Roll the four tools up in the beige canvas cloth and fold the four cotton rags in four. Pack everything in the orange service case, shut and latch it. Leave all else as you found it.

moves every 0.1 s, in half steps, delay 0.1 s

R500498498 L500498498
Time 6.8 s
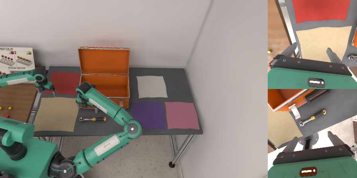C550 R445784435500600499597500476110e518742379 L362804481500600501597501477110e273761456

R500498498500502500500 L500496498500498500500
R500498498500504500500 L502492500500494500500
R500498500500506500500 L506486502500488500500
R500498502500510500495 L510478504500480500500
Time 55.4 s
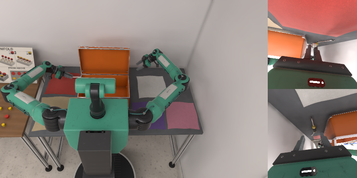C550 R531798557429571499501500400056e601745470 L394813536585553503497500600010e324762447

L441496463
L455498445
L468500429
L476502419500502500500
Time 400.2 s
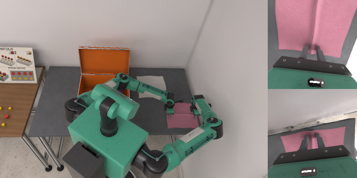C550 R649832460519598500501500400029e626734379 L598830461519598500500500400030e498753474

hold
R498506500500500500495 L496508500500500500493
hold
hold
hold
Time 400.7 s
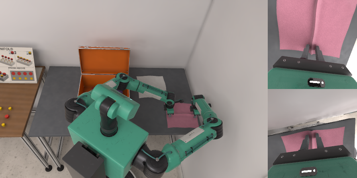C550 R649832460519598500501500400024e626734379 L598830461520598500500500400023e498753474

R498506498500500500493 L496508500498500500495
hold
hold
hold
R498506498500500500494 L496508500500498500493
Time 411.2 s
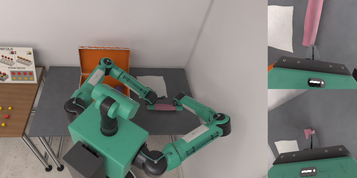C550 R611816467519593532500532405002e629718373 L561815467519593532501533406002e471737492

R499528464520500500500 L497528464520500500500
R499524466518500498500 L497524466518500500500
R499522466516500498500 L497522468516500500500
R497520470516500500500 L497522470516500500500
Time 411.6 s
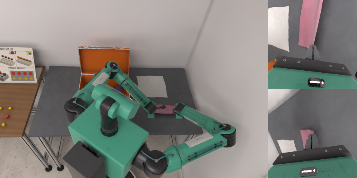C550 R612823459519587545500546411002e634725363 L561822459519587545501546411002e481741488

R497518472516500500500 L497518470516500500500
R499514472514500500500 L499514472514500500500
R499510474510500500500 L497510474510500500500e530506481
R499506478506500500500 L497506478506500500500
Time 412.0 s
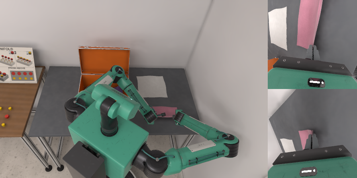C550 R611827452518582555500556417002e638732352 L561826453519581555501556417002e489745483

R498504482504500498500 L496504482504500500500
R498502488 L496502488
R498500492 L498500494
L498498498
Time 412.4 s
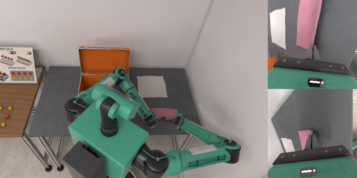C550 R611829448519580558501559419002e639735347 L561827449519580557501558419002e493746480

hold
hold
hold
L496498498502500500500
R498496500502500500510 L496498500502500500510
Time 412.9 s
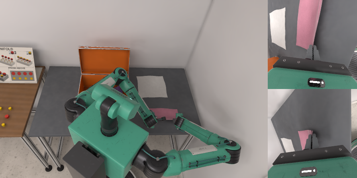C550 R612829448519580557501558419002e639735347 L561827449519580557501558419002e493746480

R498494502 L498496502
R498494502500500500512 L498494504500500500510
R496494502 L498494500
R496494498 L496494496
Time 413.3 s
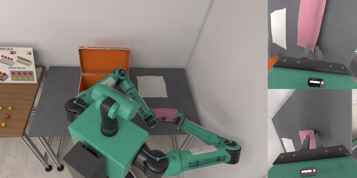C550 R612828448518579558500559419019e639735347 L561827449519579558500559419020e493746480

R496494492 L498494492
R498496486 L498496488
R498494488 L498494488
R496492490500500500503 L498490488500500500503
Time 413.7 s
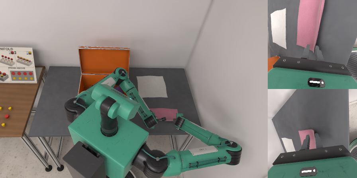C550 R612827446518579558500559419019e639735345 L561826447519579558500559419020e494746479

R496484486 L496484486
R500478480498500500503 L496478482498498498500
R505470478496500500500 L500474480496494498500
R510464482490500500503 L504472482494490496506
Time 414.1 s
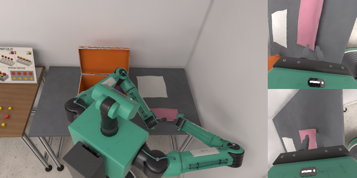C550 R612824443518580557500558419024e640733342 L561823444519580557502558419023e495745479

R522460489482500502500e500460496 L508476492490484494500
R532456495476498503504e500462496 L512480502486478492505
R540454501472498505500e496458512 L516482508484476492500
R544452503468500505504 L516482510484474490504
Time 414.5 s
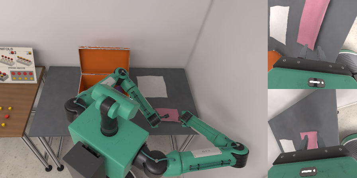C550 R618815441516588545500546411031e640725339 L564818443515584553516550415034e495745479

R542452505468498505500 L516482510482472490500
R542450505468498505503 L516482510482472490504
R542450503468498503500 L516482510482472490500
R542450503468498503503 L518482510484472490504e494502504
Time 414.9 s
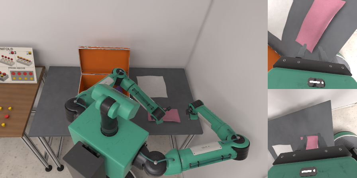C550 R629805442512597523500523403038e638715345 L568814445512589544537537415042e492748480

R536456503472500503500 L518482510484472490500
R530462503476500503500 L518482510482472490505
R520474500484500504500 L516484510482472490500
R510484500490500502500 L516486512484472492505
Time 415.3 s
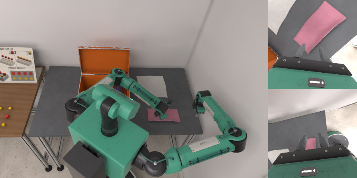C550 R637796443509600503500503400041e636711352 L572810448510594534558522421051e490749481

R502492498 L514488512486470494500
R498496498 L514490512488470496506
L514494512488470498500
L514496514488468498505
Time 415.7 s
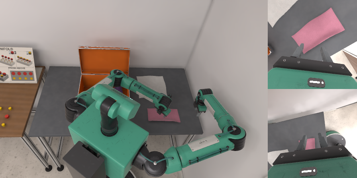C550 R638795443508600500500500400041e635710354 L576808450507596525575511435062e489752481

L512496516488468498500
L512496516488468498506
L512496514488468500500
L512496514488468500506e510504492
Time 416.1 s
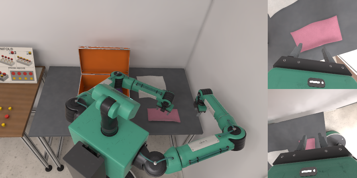C550 R638795443508600500500500400041e635710354 L579808454503598517589505455073e490755479

L512496514488468498500e508502494
L514494514490468498506
L514496514490468498500
L514496514488470498504
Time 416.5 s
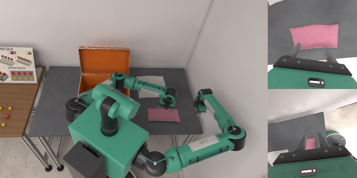C550 R638795443508600500500500400041e635710354 L583807457500600509598502478085e492755478

L510496512490472500500
L508496510492476500500
L506498506494484498500
L502496504496490498500
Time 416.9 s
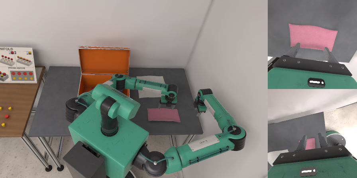C550 R638795443508600500500500400041e635710354 L586807460500600501600500498089e493757476

L500496502
L498498500
hold
hold
hold
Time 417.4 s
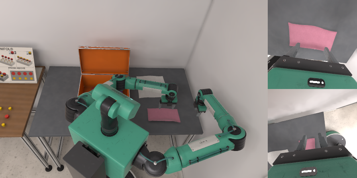C550 R638795443508600500500500400041e635710354 L586807460500600500600500501089e494758476

hold
R496496500 L494498500
hold
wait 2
L498498500e502482504
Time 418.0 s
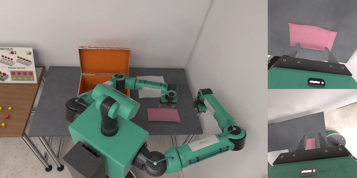C550 R638795443508600500500500400041e635710354 L586807460501600500600499501089e493758476

Le508454510
Le510436512
L496496500e508434510
Le508434506
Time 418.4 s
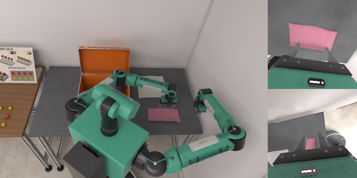C550 R638795443508600500500500400041e635710354 L586807460500600500600500501089e494749479

Le514434500
Le518432494
Le512456494
Re498500510
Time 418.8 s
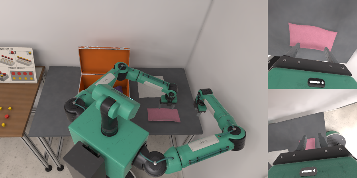C550 R638794443508600500500500400041e635710354 L586807461500600500600500501089e496733479

hold
hold
hold
L498504500
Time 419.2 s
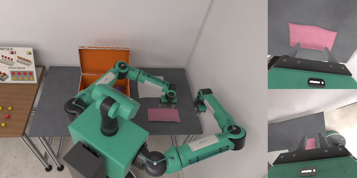C550 R638795443508600500500500400041e635710354 L586807461500600500600500501089e496731479

L498514500
L498532500
R496498500 L498546502500498500500
L498560502
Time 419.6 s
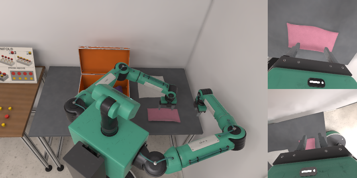C550 R638795443508600500500500400041e635710354 L586812461500600500600500501089e497733479

L498562504500498500500e510536488
L496558500
L496546500
L498534500
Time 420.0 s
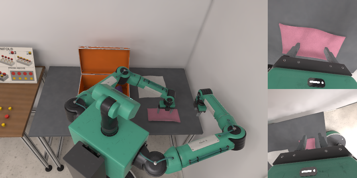C550 R638795443508600500500500400041e635710354 L586826461500600500600500502089e498741477

L498522502
L496516498
L496512498
L498506500
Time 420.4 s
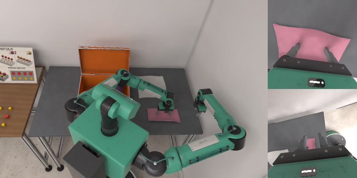C550 R638795443508600500500500400041e635710354 L586831461500600500600500502089e499745476

L498506500
hold
hold
L498506500500498500490
hold
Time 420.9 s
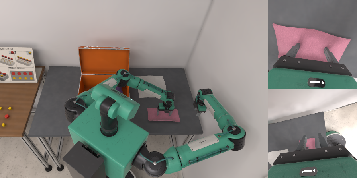C550 R638795443508600500500500400041e635710354 L586831461500600500600500502089e499745476

L496506500
hold
L496506500500500500492
hold
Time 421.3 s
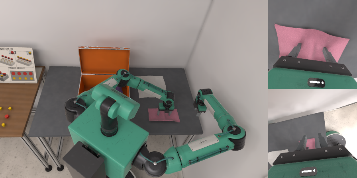C550 R638795443508600500500500400041e635710354 L587831461500600500600500503079e499745476

hold
hold
L496506500500500500490
L496506500500500500490
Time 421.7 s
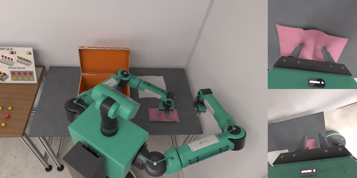C550 R638795443508600500500500400041e635710354 L587831461500600500600500503064e499745476

L496506500500500500503
hold
L496506500500500500490
L494506500500500500490
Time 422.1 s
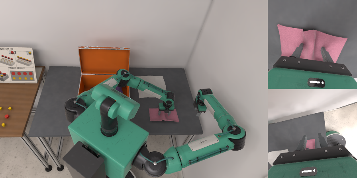C550 R638795443508600500500500400041e635710354 L587831461500600500600500503065e499745476

hold
L496506500500500500503
L496506500500500500494
hold
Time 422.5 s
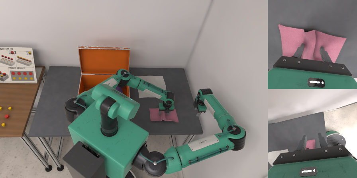C550 R638795443508600500500500400041e635710354 L587831461500600500600500503058e499745476

hold
hold
L496506500498500500490
L496506500498500500490
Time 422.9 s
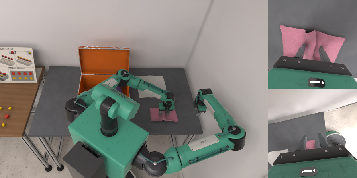C550 R638795443508600500500500400041e635710354 L587831461500600500600500502041e499745476

hold
hold
L496506500500500500493
hold
hold
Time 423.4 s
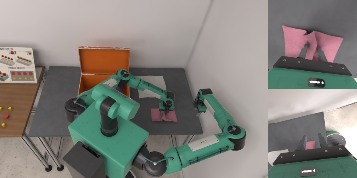C550 R638795443508600500500500400041e635710354 L587831461500600500600500502034e499746476

hold
L496506500500500500492
hold
hold
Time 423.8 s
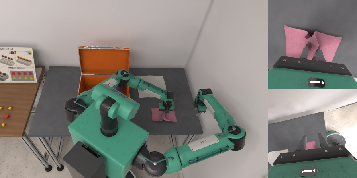C550 R638795443508600500500500400041e635710354 L587831461500600500600500502026e499746476

hold
L496506500500500500491
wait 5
L496506500500500500496
hold
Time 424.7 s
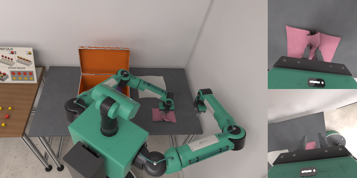C550 R638795443508600500500500400041e635710354 L587831461500600500600500502019e499746476

L496506500500500500506
L496506500500500500506
hold
L496506500
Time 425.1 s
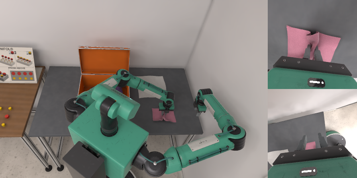C550 R638795443508600500500500400041e635710354 L587831461500600500600500502014e499745476

L496506500500500500506
hold
L496506500498500500506
hold
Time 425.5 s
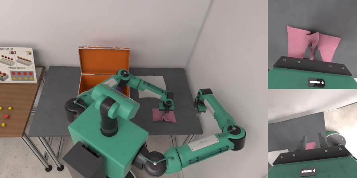C550 R638795443508600500500500400041e635710354 L586831461500600500600500502012e499745476

hold
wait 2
L496506500500500500490
hold
L498506500500500500495
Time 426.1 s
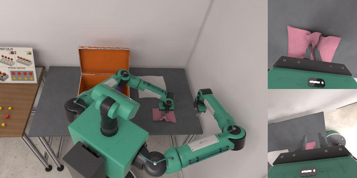C550 R638795443508600500500500400041e635710354 L586831462500600500600500502010e499746476

L498506500500500500495
L496506500500500500495
hold
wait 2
L496500500500500500504
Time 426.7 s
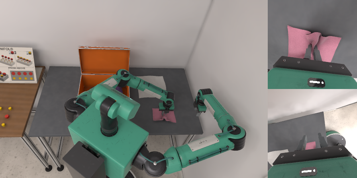C550 R638795443508600500500500400041e635710354 L586831462500600500600500502010e499746476

L496494500500500500510
L496490500
L498488500
L498490502
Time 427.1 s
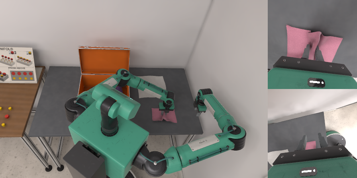C550 R638795443508600500500500400041e635710354 L586830462500600500600500502020e499745476

L498494504
L496496510
L496498512e504498498
L498500510
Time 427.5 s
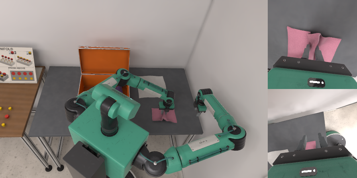C550 R638795443508600500500500400041e635710354 L586829463500600500600500502020e498745476

L498502504500500500495
L496504500
L496502500
hold
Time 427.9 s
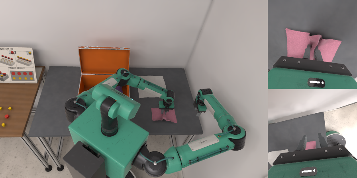C550 R638795443508600500500500400041e635710354 L586830464499600500600501502015e499744476

L498500500500500498495
hold
L496498500500500500497
hold
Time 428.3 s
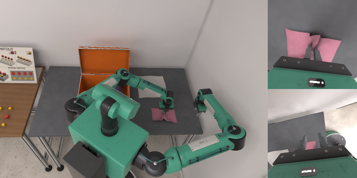C550 R638795443508600500500500400041e635710354 L586830464500600500600500502007e498744476

L498500498500500500497
L498500498
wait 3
L498500500500500500504
hold
hold
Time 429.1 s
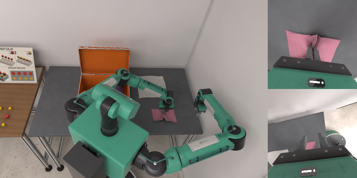C550 R638795443508600500500500400041e635710354 L586830464500600500600500502004e499744476

L496500498
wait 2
L498498500500500500506
L498494500
L496486498
L496480500
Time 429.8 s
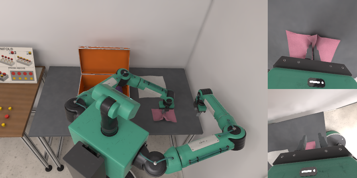C550 R638795443508600500500500400041e635710354 L586830464499600500600501502004e499744476

L498474500
L498472498
L498472498
L496472500
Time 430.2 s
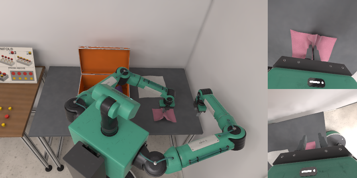C550 R638795443508600500500500400041e635710354 L586825464500600500600500502004e498742477

L496474500
L498478500
L498484500
L498490500
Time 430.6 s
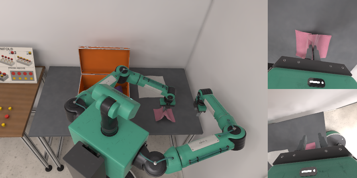C550 R638795443508600500500500400041e635710354 L586820464500600500600500502004e497739478

hold
hold
hold
L496494498
L496488500e504492498
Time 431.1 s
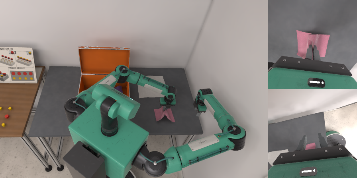C550 R638795443508600500500500400041e635710354 L586819464499600500600501502004e497739478

L496478500e500484500
L494472500
L494468500
L494462500
